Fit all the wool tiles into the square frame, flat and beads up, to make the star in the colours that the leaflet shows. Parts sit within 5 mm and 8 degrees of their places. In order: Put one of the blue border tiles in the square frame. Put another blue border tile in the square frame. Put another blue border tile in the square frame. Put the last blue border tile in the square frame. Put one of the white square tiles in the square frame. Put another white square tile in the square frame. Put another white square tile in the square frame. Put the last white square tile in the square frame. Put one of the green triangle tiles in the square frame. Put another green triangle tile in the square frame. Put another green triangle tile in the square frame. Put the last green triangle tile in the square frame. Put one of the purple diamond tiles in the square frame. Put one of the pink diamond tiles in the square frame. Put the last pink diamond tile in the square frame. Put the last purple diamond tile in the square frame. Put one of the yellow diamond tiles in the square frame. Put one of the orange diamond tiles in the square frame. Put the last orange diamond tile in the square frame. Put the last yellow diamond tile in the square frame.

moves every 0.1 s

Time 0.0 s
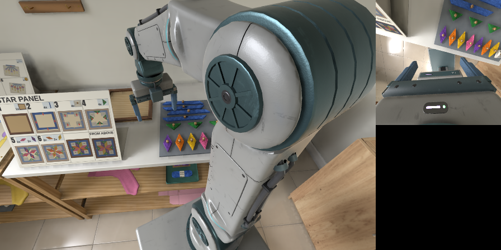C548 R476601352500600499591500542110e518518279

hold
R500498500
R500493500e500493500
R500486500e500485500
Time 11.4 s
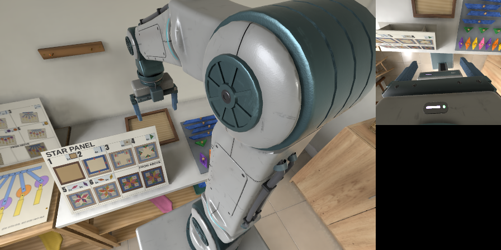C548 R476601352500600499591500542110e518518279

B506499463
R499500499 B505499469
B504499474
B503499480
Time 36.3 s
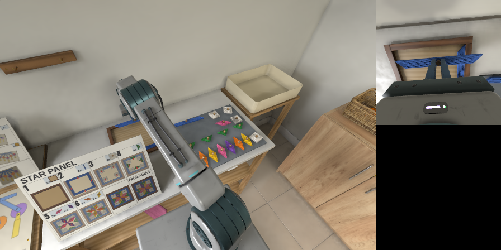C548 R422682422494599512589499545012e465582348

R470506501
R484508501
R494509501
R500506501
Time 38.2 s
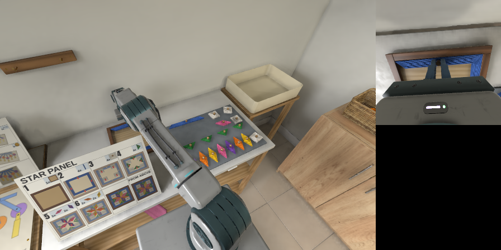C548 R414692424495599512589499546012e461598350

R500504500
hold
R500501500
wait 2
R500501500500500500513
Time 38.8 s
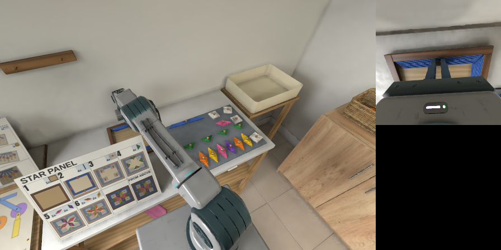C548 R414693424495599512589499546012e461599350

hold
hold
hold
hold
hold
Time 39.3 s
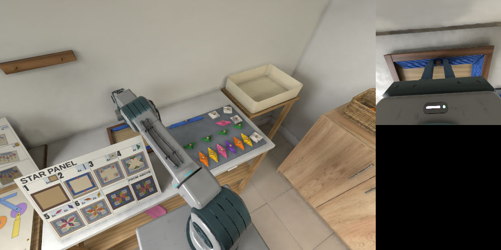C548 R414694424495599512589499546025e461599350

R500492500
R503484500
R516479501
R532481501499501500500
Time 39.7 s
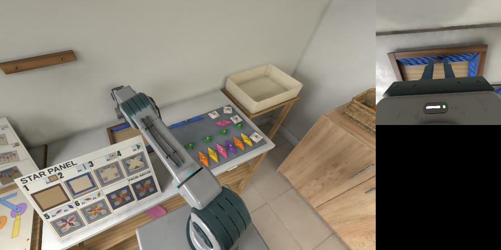C548 R417688424495599513589499546025e462593349

R545486502498501499500
R552492503497502499500
R555497503497502499500
R555499503497502499500
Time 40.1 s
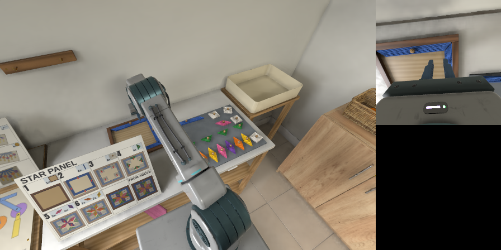C548 R438684425496599509590500543025e472580352

R555499502497501498500
R555499503497501498500
R556500503498502499500
R556500503498502499500
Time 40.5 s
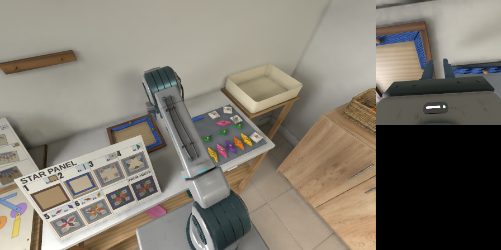C548 R461684426498600506591500541025e483574355

R556500502497502498500e523492506
R555500503497501498500
R555501503497501499500
R554502502497502499500
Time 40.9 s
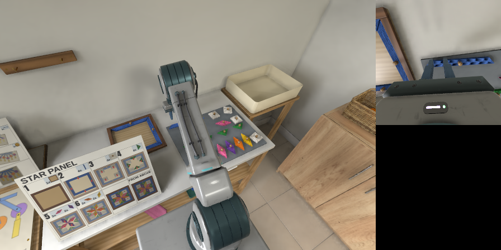C548 R485685427500600502592500539025e494571358

R545503502
R532505501499501499500
R518507501
R508508501
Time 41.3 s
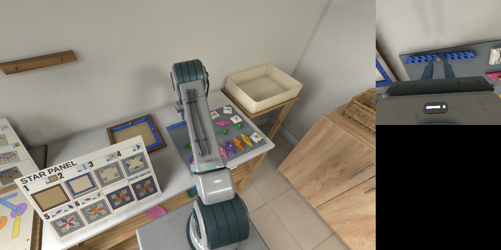C548 R499686428501600500593500538025e502572360

R502505500
hold
hold
hold
hold
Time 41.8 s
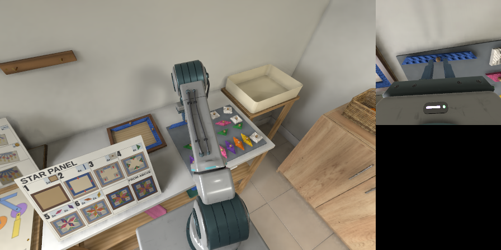C548 R499688428501600500593499538025e502572360

R499506500
R499511500
R499513500
R500510500
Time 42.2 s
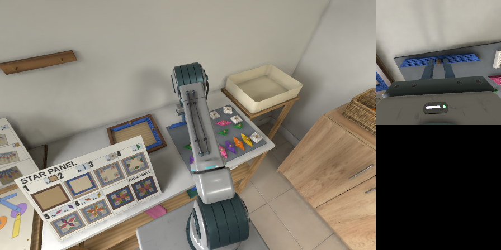C548 R499692428501600500593499538025e502575362

R500506499
hold
hold
hold
R500500500500500500476
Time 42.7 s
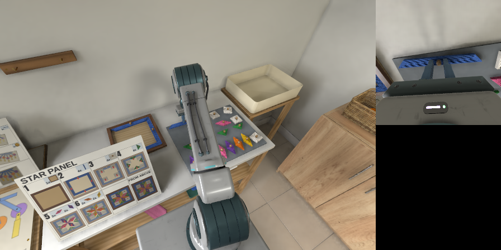C548 R499693428501600500593499538025e502576362

hold
hold
hold
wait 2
R500492500
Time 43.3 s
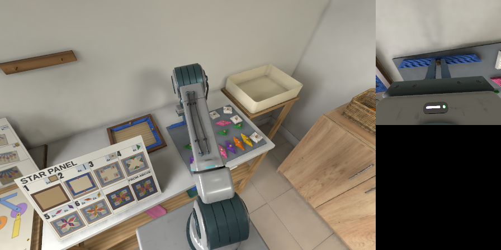C548 R499693428501600500593499538012e502576362

R498485500
R489479496500503500500
R478479490500507500500
R468483486500512500500
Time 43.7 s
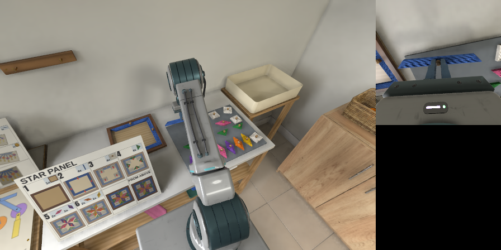C548 R493684425501600500595499531012e499570359

R463490484500517500500
R460496484499519500500
R459497483499518500500
R460498483500518500500
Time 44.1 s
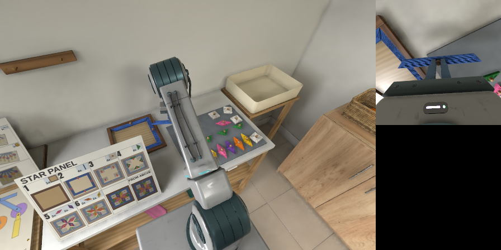C548 R476682418501600499600499505012e487567353

R460499483500518500500
R460501483500519500500
R460501483500519500500
R460500483500518500500
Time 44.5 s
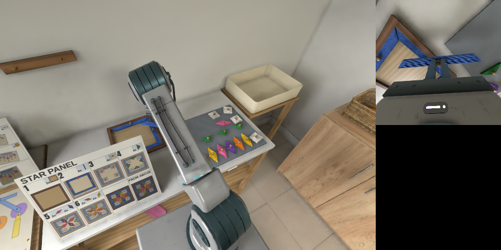C548 R459682411501600500597499477012e475567347

R461500484500518500500
R460500483500518500500
R460500483500519500500
R460500483500519501500
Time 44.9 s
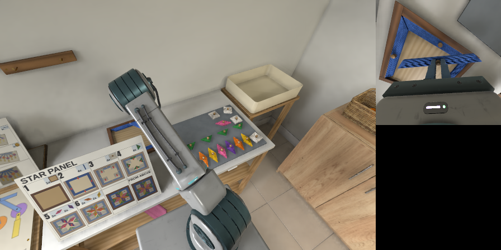C548 R442682404501600500588499452012e465569340

R460500484500518501500
R460500483500518500500
R460500483500518500500e475512482
R461501483500519500500
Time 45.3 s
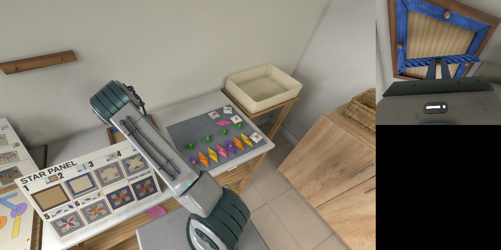C548 R425682397501600500571499430012e455572333

R461500484500519500500
R461501484500518500500
R461503484500517500500
R467505486500514500500
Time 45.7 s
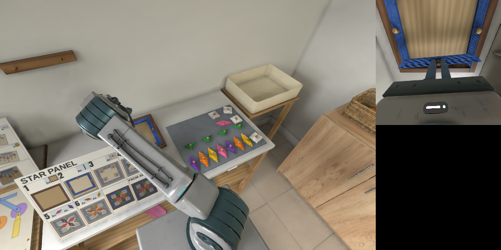C548 R409683391501600500551499414012e446579326

R475506489500509501500
R486507495500504501500
R495508498
R500506500
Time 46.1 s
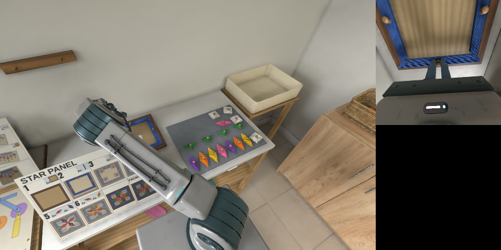C548 R404687388501600499546499411012e443583324

hold
hold
R500500500500501500500
hold
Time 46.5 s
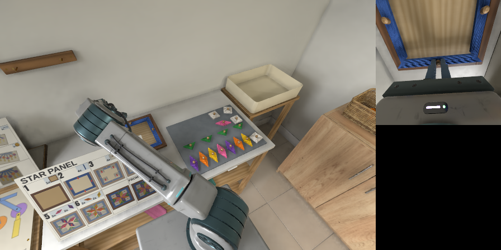C548 R404687389501600499545499411012e443583324

hold
hold
R498504499
R496509498
R497512498500501500500
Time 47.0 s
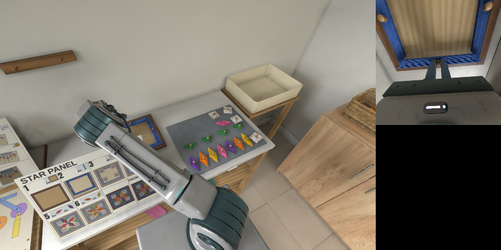C548 R403689388501600499545499411012e443585324

R499511499
R499508500
R499506500
R499505499
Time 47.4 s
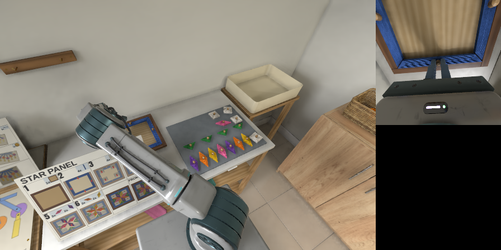C548 R402693388501600499545499411012e442588325

R500504499
hold
R499501500
hold
hold
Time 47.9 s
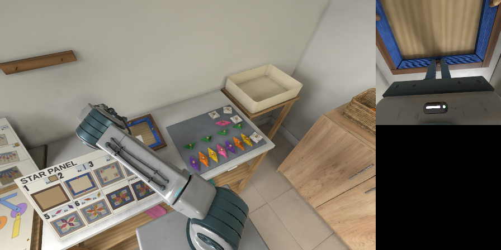C548 R402693388501600500545499411012e442588325

R499501500500500500513
hold
R500500500
hold
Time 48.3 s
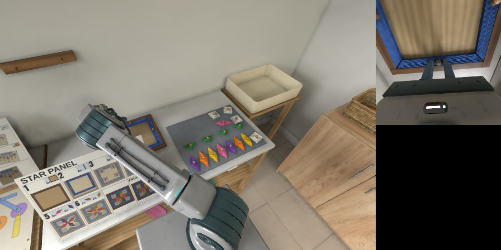C548 R402694388501600500545499411025e442588325

hold
hold
R500492500
R502484501
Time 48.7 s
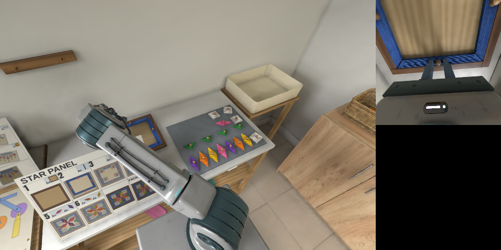C548 R402692388501600500545499411025e442587325

R514480506501498500500
R529481511501496500500
R542485517501494500500
R548491520501492500500
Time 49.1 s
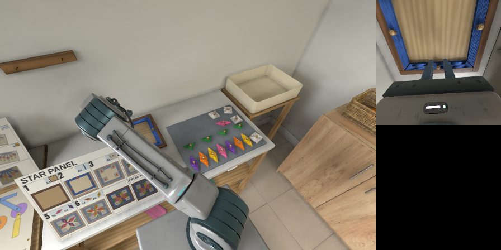C548 R413685392500600501549501413025e447578326

R551496521502490499500
R551498521502490499500e518486513
R551499521502491499500
R551500521502491499500
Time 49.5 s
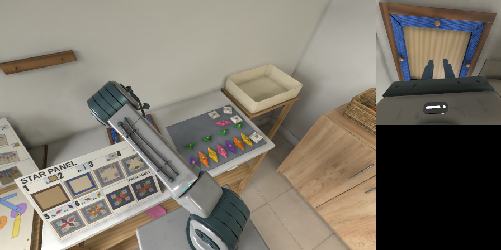C548 R434684401501600504561502421025e455571332

R552500522502491499500
R552500521502491499500
R551499521502491499500
R551499521502491499500
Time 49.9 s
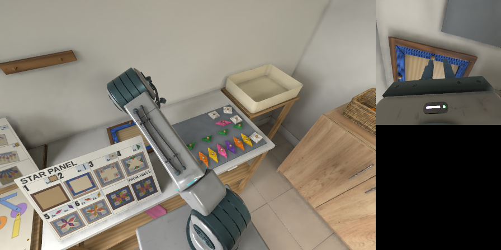C548 R456684410501600507571504430025e466567340

R551500521502491499500
R551500521502491499500
R551499521502491499500
R551500521502491499500
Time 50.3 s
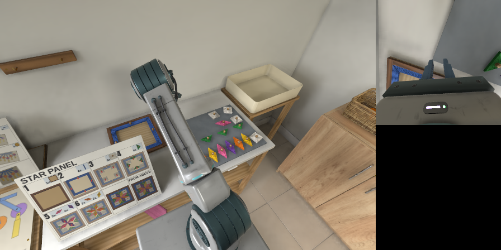C548 R478684418501600510580505440025e479566348

R551500521502491498500
R551500521502491498500
R551499521502491499500
R552499521502491499500
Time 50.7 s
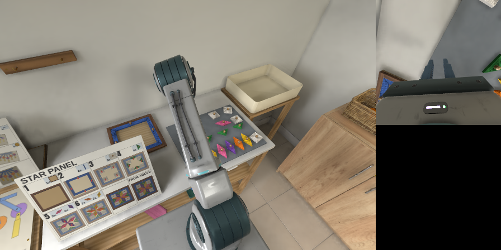C548 R499683427502599512587504452025e493566355

R552500521502491498500
R551499521502491498500
R551499521502491498500
R552500520502491498500
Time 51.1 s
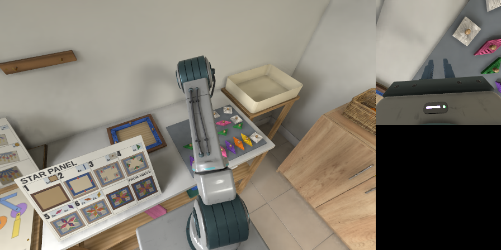C548 R521683436503599515593503464025e508569360

R551500520502491498500
R551499521502491499500
R551499521502491498500
R551500521502491498500
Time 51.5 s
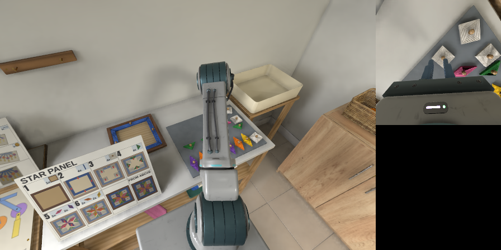C548 R543683445503598518597501477025e523576364

R551501521502491498500
R550502520502491498500
R542503517502493498500
R531504512501496499500
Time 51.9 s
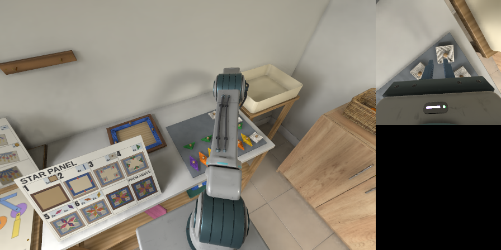C548 R563684453503598520599499490025e536587366

R517506507
R507507503
R501505501
hold
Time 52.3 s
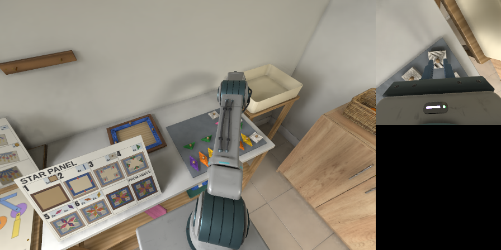C548 R567687455503598520600499491025e540592367

hold
hold
hold
R499506501
R498513501500499500500
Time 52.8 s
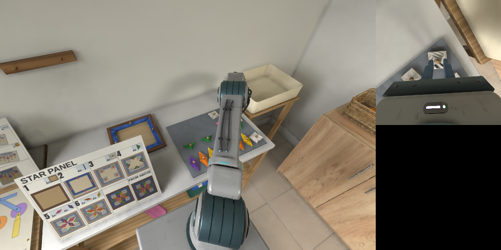C548 R567688455503598520600499491025e540593367

R498515500
R499512500
R500506500
hold
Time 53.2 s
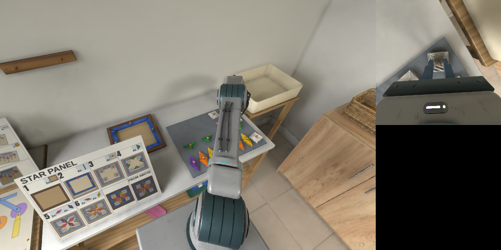C548 R567692455503598520600499492025e540597368

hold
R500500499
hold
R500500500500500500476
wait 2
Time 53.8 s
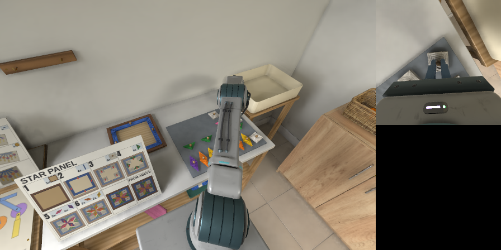C548 R567692455503598520600499492011e540596368

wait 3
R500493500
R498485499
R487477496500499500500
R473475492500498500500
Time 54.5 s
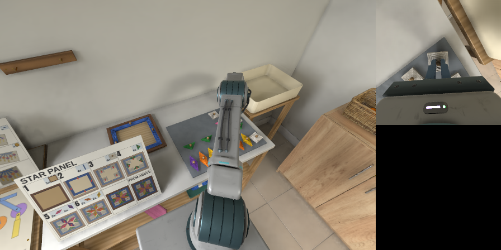C548 R565687454502598520600499492011e538591367

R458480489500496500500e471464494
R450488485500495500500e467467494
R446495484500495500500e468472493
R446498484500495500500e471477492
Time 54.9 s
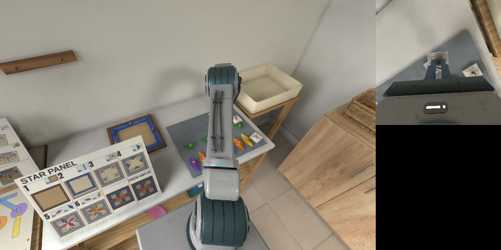C548 R545681449501598521600499498013e526577364

R445500484499495500500e471482493
R445500484499494500500
R445500484500494500500
R445500484500494500500
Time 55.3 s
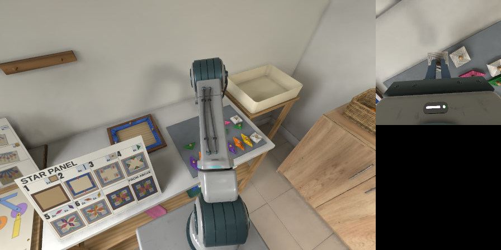C548 R522682442500598521600499507011e514570361

R445500484499495500500
R445500484499495500500
R445500484500494500500
R445500484500494500500
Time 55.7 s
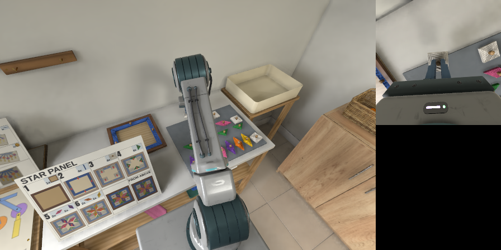C548 R499681435498598521599499515011e501566357

R446500484500495500500
R446500484500495501500
R445500484500495501500
R445500484500494500500
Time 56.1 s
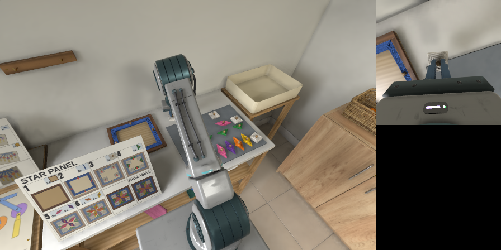C548 R476682429496598520598499522011e489565353

R445500484500494500500
R446500484500495500500
R446500484499495500500
R446500484499494500500
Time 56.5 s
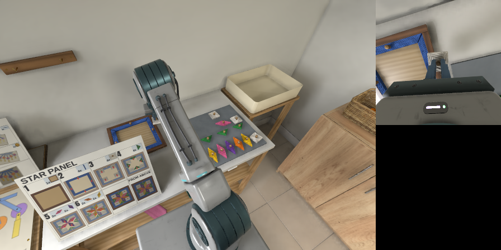C548 R453682422495598520595499530011e477566347

R446500484500494500500
R446500484500495501500
R445500484500495501500
R446501484500495500500
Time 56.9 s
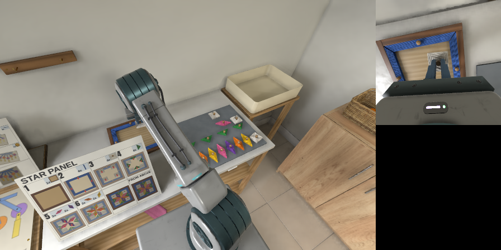C548 R430682416493598519593500537011e466571342

R446501484500494500500
R448503484500494500500
R456504487500496501500
R468506490500498501500
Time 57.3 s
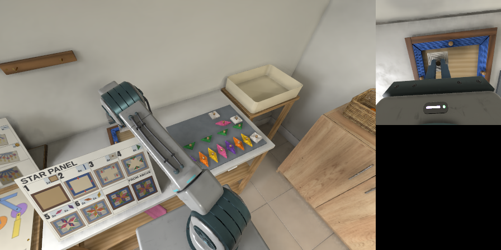C548 R409683409492598518590499544011e456578338

R483508495
R494509499
R499506500
hold
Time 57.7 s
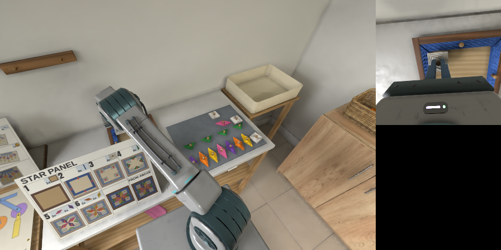C548 R404686408491598518589500545011e454582337

hold
hold
hold
R501505500501499499500
R501511500
